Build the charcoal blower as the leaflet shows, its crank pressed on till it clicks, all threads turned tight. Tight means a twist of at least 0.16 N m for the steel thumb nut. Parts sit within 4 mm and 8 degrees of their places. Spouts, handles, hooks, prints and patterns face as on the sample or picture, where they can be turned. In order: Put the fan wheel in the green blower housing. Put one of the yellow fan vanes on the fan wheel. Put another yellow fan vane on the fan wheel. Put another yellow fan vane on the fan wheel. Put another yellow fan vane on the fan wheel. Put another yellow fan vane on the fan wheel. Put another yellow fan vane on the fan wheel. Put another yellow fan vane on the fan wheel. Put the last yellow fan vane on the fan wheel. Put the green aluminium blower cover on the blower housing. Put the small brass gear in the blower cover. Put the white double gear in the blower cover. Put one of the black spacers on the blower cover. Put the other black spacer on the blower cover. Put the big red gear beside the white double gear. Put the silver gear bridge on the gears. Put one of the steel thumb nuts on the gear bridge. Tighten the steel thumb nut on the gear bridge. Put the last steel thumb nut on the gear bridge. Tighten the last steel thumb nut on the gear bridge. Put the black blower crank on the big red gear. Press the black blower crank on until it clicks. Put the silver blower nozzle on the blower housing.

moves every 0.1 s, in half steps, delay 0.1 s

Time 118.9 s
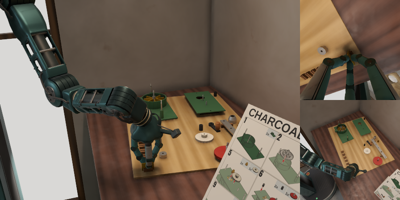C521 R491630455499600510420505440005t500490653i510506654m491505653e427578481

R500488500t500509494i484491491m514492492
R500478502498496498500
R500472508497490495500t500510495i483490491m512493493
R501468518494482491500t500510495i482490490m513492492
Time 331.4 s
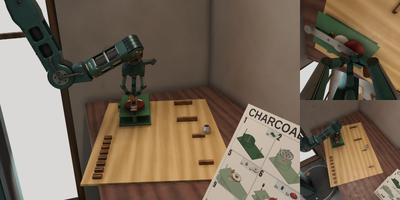C521 R477608550492598519499519402006t500492648i510506650m487507652e419574513

R500478500
R500478500
R500482500
R500488500
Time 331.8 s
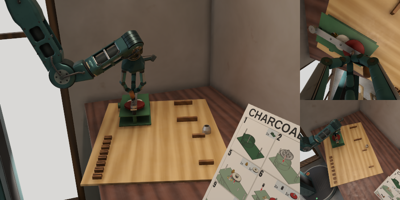C521 R477603550492598519499519402006t500492648i510506650m487507652e420574513

hold
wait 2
R500502500
R500504500500502498500
R498510500
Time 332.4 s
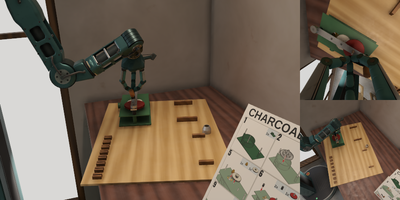C521 R477603550492598519499519402006t500492648i510506650m487507652e420574513

R498514500503502496500
R498516502503502494500
R498516502503502494500
R498516500
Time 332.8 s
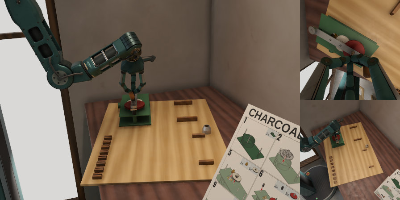C521 R477606550495598521497521402006t500492648i510506650m487507652e417575512

R498514500502500498500
R500510500
R500506500
R500506500
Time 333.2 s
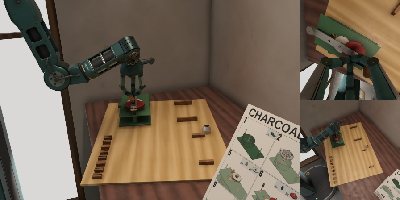C521 R477608550497597522498522403006t500492648i510506650m487507652e416575512

hold
hold
R502502500
R502498500
R500490502
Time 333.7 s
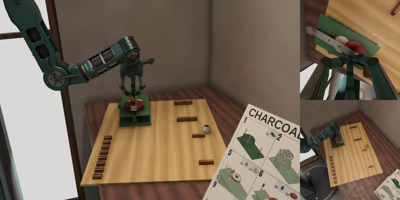C521 R477608550497597522498522402006t500492648i510506650m487507652e416575512

R500482502
R500478500
R500478500
R500482500
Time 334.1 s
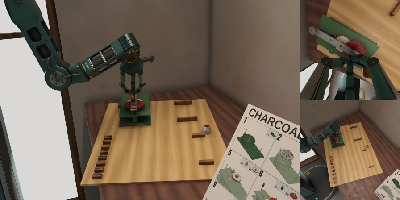C521 R477605550497597522498522402006t500492648i510506650m487507652e417575512

R500490500
R500496500
R500498500
hold
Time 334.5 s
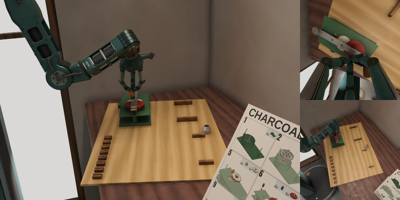C521 R477603550497597522498522402006t500492648i510506650m487507652e418575512

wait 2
R500500498503502496500
R500500498505502493500
R499500496508504489500
R499502496506504489500
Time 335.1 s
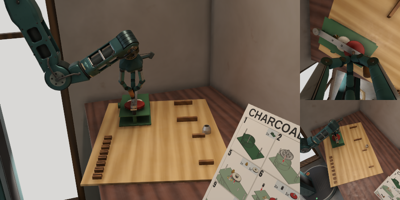C521 R477602550500597525497525403006t500492648i510506650m487507652e415575512

R498502498506502491500
R500504500
R502504500502502498500
hold
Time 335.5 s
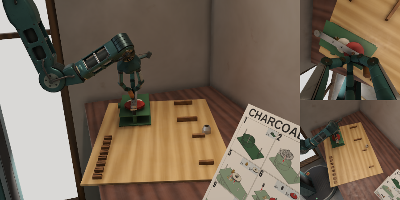C521 R477603550506596528497528404006t500492648i510506650m487507652e412576511

hold
hold
R498498500498498502500
R500498500497498504500
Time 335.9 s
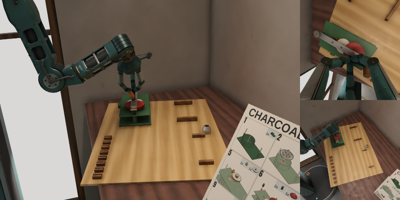C521 R477603550505596528497528404006t500492648i510506650m487507652e412576511

R502498502495498507500
R502498502494496511500
R502498502494496511500
R502498500494496509500
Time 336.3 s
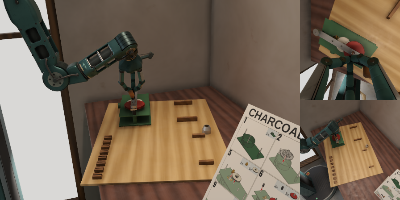C521 R477603550499597524497524403006t500492648i510506650m487507652e416575512

R502500500495498505500
R500502500
R498502502500500502500
hold
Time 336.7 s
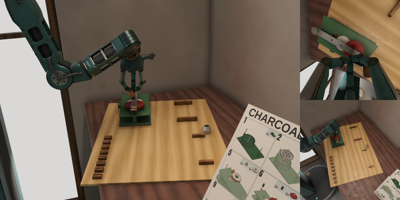C521 R477603550496597522498522402006t500492648i510506650m487507652e418574512

R500500500
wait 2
R500498500500500498500
R500498500503500494500
R498498498506502491500
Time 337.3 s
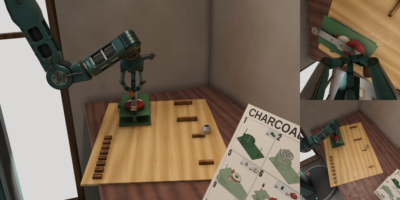C521 R477603550497597523498523403006t500492648i510506650m487507652e417575512

R496498497508502489500
R496500497508502487500
R498500498506502489500
R500502498503500493500
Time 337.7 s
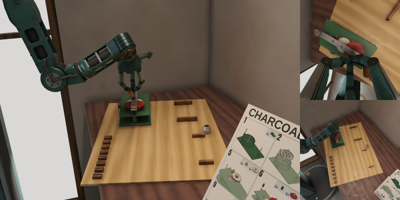C521 R477603550505596528499528404006t500492648i510506650m487507652e412576511

R500502500503500496500
hold
hold
R500500500
hold
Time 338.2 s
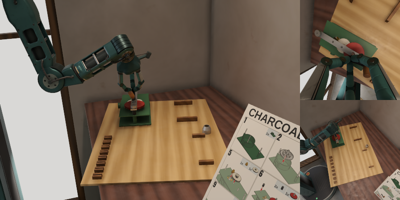C521 R477603550507595529499529404006t500492648i510506650m487507652e411576511

hold
R500498500500500498500
R500498500503500494500
R498498500505500493500
R498498500508500491500
R498500500507500493500
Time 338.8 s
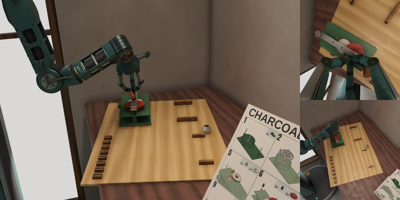C521 R477603550510594532500532405006t500492648i510506650m487507652e409577510

R500504498
R502502500500500498500
hold
hold
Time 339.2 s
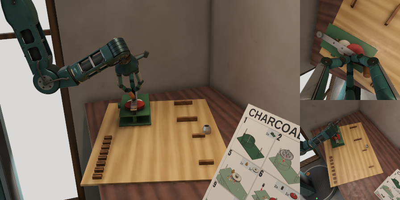C521 R477603550513593534501534406006t500492648i510506650m487507652e408577510

R498500500
hold
R500502500
R500504500
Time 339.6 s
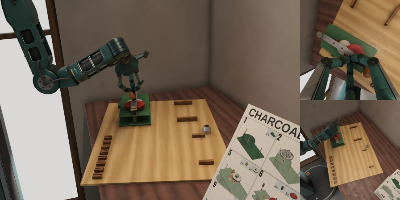C521 R477603550513593534501534406006t500492648i510506650m487507652e407577510

R500508500502500500500
R500512498
R500516498502500498500
R498516500
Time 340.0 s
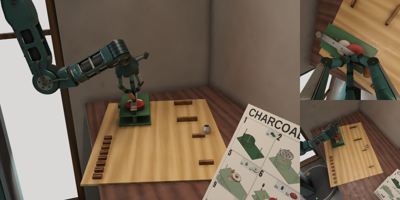C521 R477604550513593535501535406006t500492648i510506650m487507652e407577510

R498514500
R500512500
R502510500t500506497i480489486m519489486
R500506500
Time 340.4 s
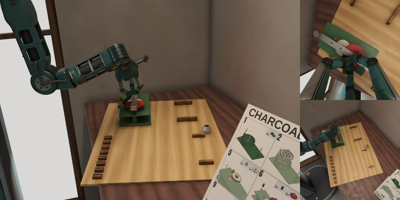C521 R477608550514593535501536407000t500497645i507504649m493504649e405577510

Rt500488508i504502504m496502504
Rt500492507i501501503m499501503
Ri500500502
Rt500501502i497498501m503498501
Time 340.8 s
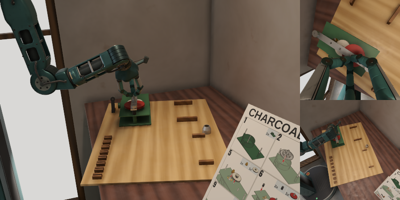C521 R477608550514593535501535407004t500490651i509505652m491505652e405577510

Rt500504501
Rt500504500i496498500m504498500
Rt500505500m504498500
Rt500512493i484491490m516491490
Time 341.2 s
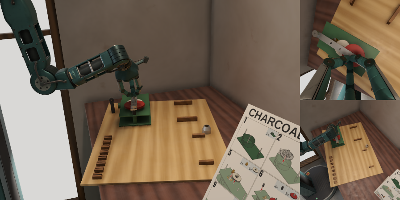C521 R477608550514593535502535406000t500491653i507504653m493504653e405577510

Rt500506497i492495496m508495496
Rt500503498i495497497m505497497
Rt500495500i503502499m497502499
Rt500486500i512507499m488507499
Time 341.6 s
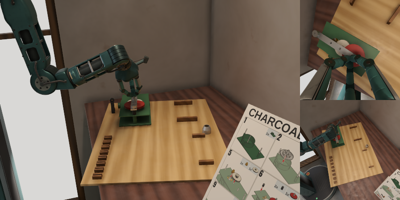C521 R477608550514593535502535406000t500491653i507504653m493504653e405577510

Rt500483499i516509499m484509499
Rt500487500
hold
hold
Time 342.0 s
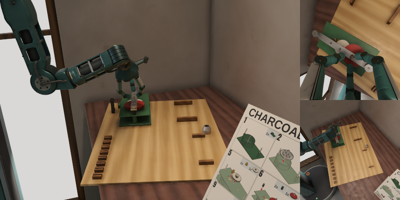C521 R477608550514593535502535406034t500475653i522513652m478513652e405577510

Rt500499500
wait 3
R500492500e500492500
R500478500e500478500
R500470500e500470500
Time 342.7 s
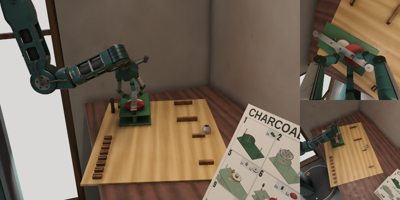C521 R477606550514593535502535406036t500474653i523513652m477513652e405576510

R500476500e500474500
hold
hold
hold
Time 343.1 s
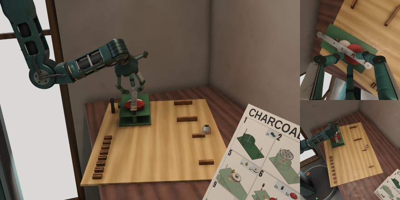C521 R477603550514593535502535406036t500474653i523513652m477513652e405572510

hold
R495500505494500499500
R488502512488498500500
R478508522477496502500
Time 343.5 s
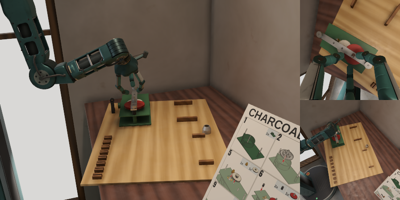C521 R476603550514593533502533406036t500474653i523513652m477513652e405572510

R467512533469496502500
R455516545457496502500
R447518553447494502500
R442522558440490503500
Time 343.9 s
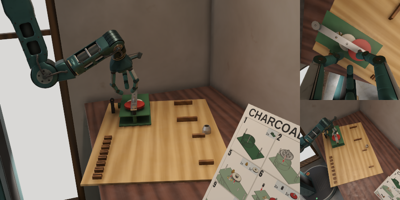C521 R468606557512599508504507400036t500474653i523513652m477513652e404572513

R440526560438490505500
R445526555444492506500
R452524548452494505500
R462522538463494503500
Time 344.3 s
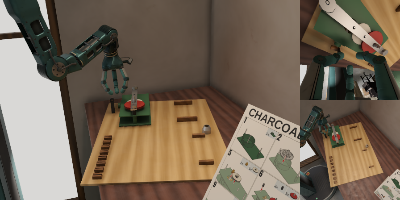C521 R456612569509593463512462408036t500474653i523513652m477513652e409570527

R473520525473494503500
R483516513485498503500
R491512506493500503500
hold
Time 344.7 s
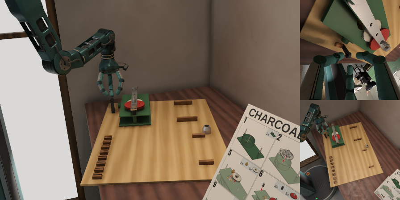C521 R451615572508587451514450414036t500474653i523513652m477513652e410568533

hold
hold
R500504500500502498500
R500508498500504498500
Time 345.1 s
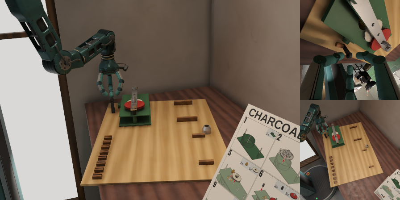C521 R451616572508587451514450414036t500474653i523513652m477513652e410568533

R499516496500506500500
R499520496500506500500
R500522498
R500522500
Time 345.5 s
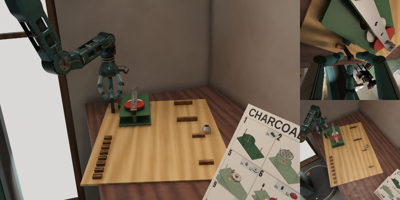C521 R451620571507586450511450414036t500474653i523513652m477513652e410568532

R500516500
R500512500
hold
hold
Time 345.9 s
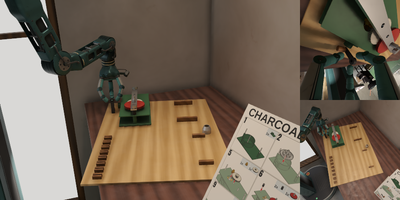C521 R451623571507586450511450414036t500474653i523513652m477513652e410568532

hold
Rt500505500i496498500m504498500
R500502500502500500500
Rt500505500i496498500m504498500
Rt500505500i496498500m504498500
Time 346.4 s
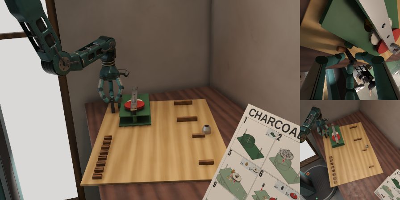C521 R451623571507587451511450414029t500478653i520512652m480512652e410568532

Rt500505500i496498500m504498500
Rt500505500i496498500m504498500
Rt500505500i500500501m501500500
Rt500505500i501500500
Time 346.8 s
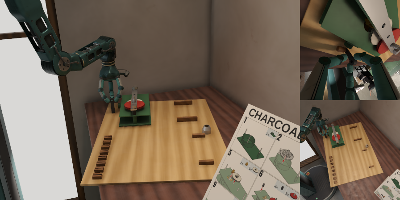C521 R451623571507587451511451414021t500484653i517510653m483510653e410568532

Rt500505500
Rt500505500
Rt500505500
Rt500505500
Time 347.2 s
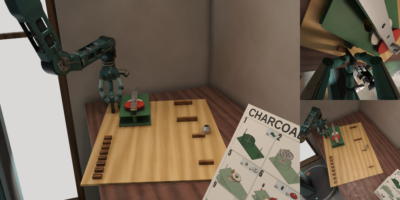C521 R451623571507587451511451414017t500491653i518511653m483510653e410568532

Rt500501499i498499499m502499499
Rt500503498i493496497m507496497
R500498500t500507495i488493494m512493494
R500494500t500511494i483490491m517490491
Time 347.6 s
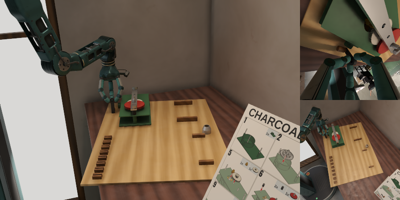C521 R451623571507587451511451414013t500494651i517510652m484509652e410568532

R500488500t500508495
R500484500
R500482500t500505497i484491491
R500482500
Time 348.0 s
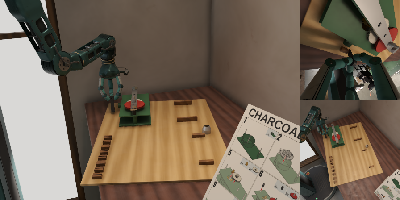C521 R451620571507587451511451414007t500498649i516509652m485508652e410568532

R500486500
R500492500t500504498m516492491
Ri485492492m516492491
Ri485492492m516492491
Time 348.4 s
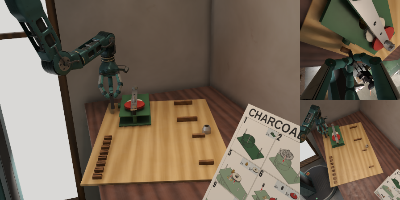C521 R451618571507587451511451414007t500498649i515509651m486508651e410568532

Rm516492491
Ri484492491m516492491
Ri484492491m516492491
R502494498502500498500i484492491m516492491
R503488496506500499500i484492492m516492492
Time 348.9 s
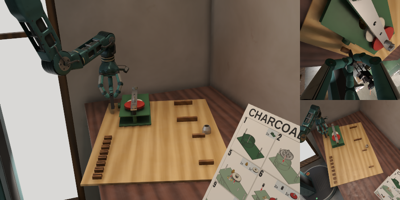C521 R451618571507587451511451414007t500498649i515509651m486508651e410568532

R506482491513500498500i484492492m516492491
R510478488523502498500t500504498i484493492m516492491
R517472483535504496500i484493492m516492491
R522468478543506496500i484493492m516492491
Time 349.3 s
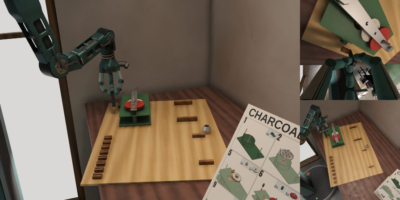C521 R453614570508592463509462408007t500498649i515509651m486508651e409570528

R526466472554506496500i484493491m516493491
R528466469560506495500i484493491m516493491
R531466467564506496500i484493491m516493491
R533466467564506496500i484493492m516493491
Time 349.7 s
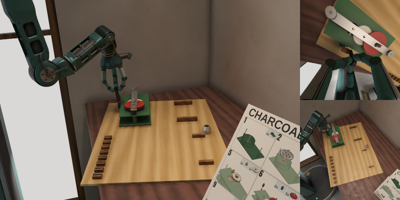C521 R459606565510599507504507400007t500498649i515509651m486508651e400573513

R532468469564506496500i484493492m516493491
R532470471565506498500t500503498i484493492m516493491
R532470471567504498500i484493492m516493491
R532470469565504500500i484493492m516493492
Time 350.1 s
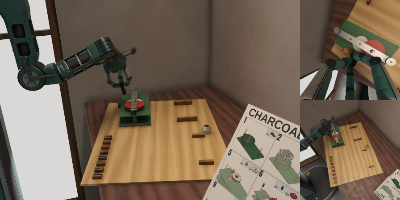C521 R465600560513588546501547412007t500498649i515509651m486508651e395573510

R532470469565504500500i484493491m516493491
R532470471565502500500i484493491m516493491
R529472475563502502500i484493491m516493491
R529474477559502501500i484494492m516493491
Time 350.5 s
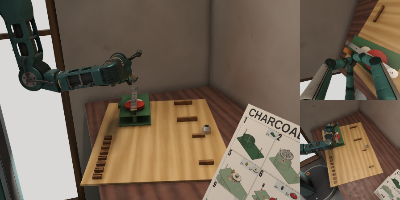C521 R473592554515552584499585447007t500498649i515509651m486508651e399573508

R524478480549502501500i484494492m516494491
R519482485538500501500i484494492m516494491
R512488490526500501500i484494492m516494492
R507492493516500501500i484494492m516494492
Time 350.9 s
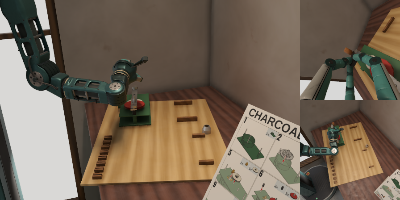C521 R477587551515527595498596473007t500498649i515509651m486508651e405572506

Ri483494492m516494492
Ri483494492m516494492
R500500502500500500500i483494492m516494492
Ri483494491m517494491
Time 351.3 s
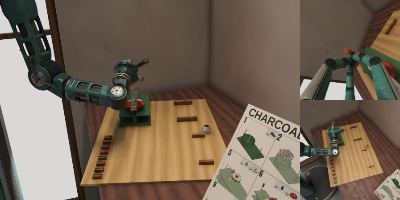C521 R477587551515523596498597477007t500498649i515509651m486508651e407572506

R500502500i483494491m517494491
R500510500i483494491m517494491e500510500
R500526500i483494491m517494491e500526500
R500542500i483494491m517494491e500540500
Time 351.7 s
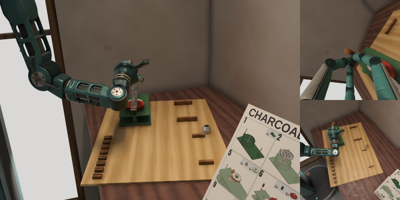C521 R477589551515523596498597477007t500498649i515509651m486508651e407574506

R500552500t500502499i483494492m517494491e502544498
R500554500i483494492m517494491e504544499
R500546500i483494491m517494491e502542500
R500540500i483494491m517494491e500542500
